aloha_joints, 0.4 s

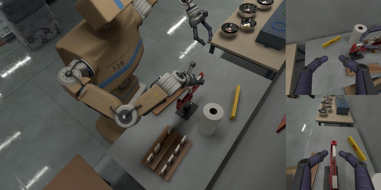R joints 80 5 -59 81 -66 -12 162, 460 113 899, 17 75 -64, 98 -19 4, 28, tips 0 -22 146, 0 22 146. L joints 149 69 -116 139 -64 -3 -128, 421 298 981, 66 -25 -71, -35 -94 0, 28, tips 0 23 146, 0 -22 146. Torso joints 364. Base. Camera 625 -515 1706, -36 42 -83, 84 53 -10
[2.605, 1.211, -2.021, 2.433, -1.116, -0.050, -2.231, 0.22, 0.000, 0.023, 0.146, 0.000, -0.022, 0.146, 1.389, 0.081, -1.029, 1.408, -1.148, -0.207, 2.820, 0.22, 0.000, -0.022, 0.146, 0.000, 0.022, 0.146, 0.364, 0.000, 0.000, 0.000]

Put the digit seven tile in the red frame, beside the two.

[2.605, 1.212, -2.022, 2.432, -1.116, -0.050, -2.232, 0.22, 0.000, 0.023, 0.146, 0.000, -0.022, 0.147, 1.406, 0.134, -0.986, 1.489, -1.211, -0.191, 2.878, 0.22, 0.000, -0.022, 0.146, 0.000, 0.022, 0.146, 0.364, 0.000, 0.000, 0.000]
